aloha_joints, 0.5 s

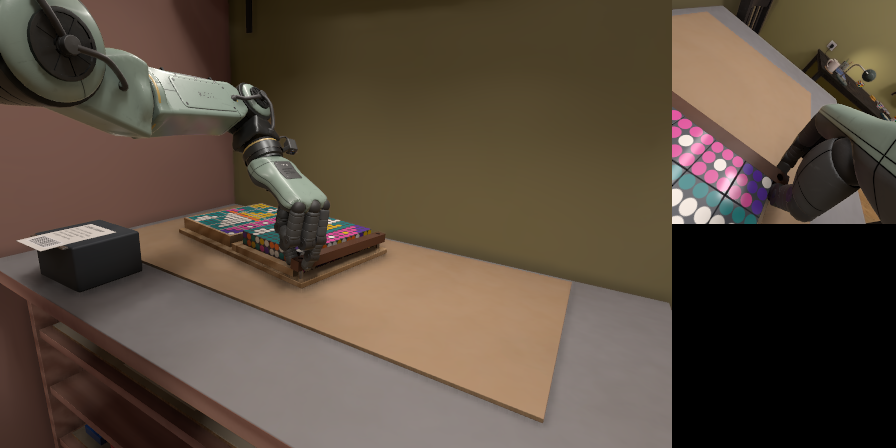R joints 6 16 71 -36 -103 106, 511 -174 56, -7 -1 -100, -45 -89 4, 5, tips 20 38 148, 21 71 150, 8 54 76, -13 52 67. Torso joints 820. Base. Camera -70 -377 296, 93 23 -28, 25 -97 4
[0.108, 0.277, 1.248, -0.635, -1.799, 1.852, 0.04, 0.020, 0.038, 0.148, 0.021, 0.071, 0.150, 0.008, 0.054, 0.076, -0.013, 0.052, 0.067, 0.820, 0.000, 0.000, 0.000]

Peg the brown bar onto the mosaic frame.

[0.108, 0.280, 1.230, -0.633, -1.786, 1.861, 0.00, 0.020, 0.040, 0.147, 0.021, 0.069, 0.150, 0.008, 0.054, 0.076, -0.013, 0.052, 0.067, 0.820, 0.000, 0.000, 0.000]
